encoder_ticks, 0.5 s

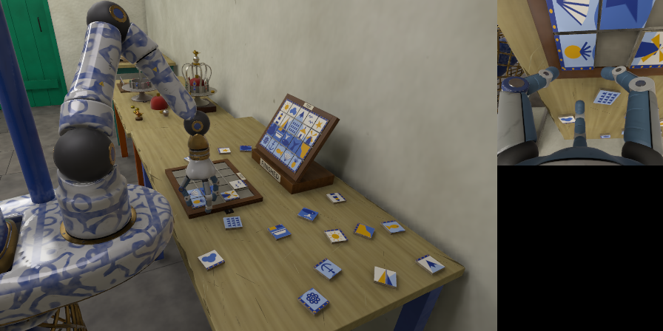R joints -73 43 -49 132 50 31 17, 350 133 47, 1 -15 -99, 85 -52 9, 72, tips 0 -45 146, 38 22 146, -38 22 146. Torso joints 584. Base. Camera 91 -673 626, 40 79 -47, 90 -43 4
1213,2540,1491,3549,2621,2404,2240,72,0,-45,146,38,22,146,-38,22,146,584,0,0,2048

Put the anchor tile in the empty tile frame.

1412,2517,1477,3515,2574,2404,2036,72,0,-45,147,38,22,146,-38,22,146,584,0,0,2048
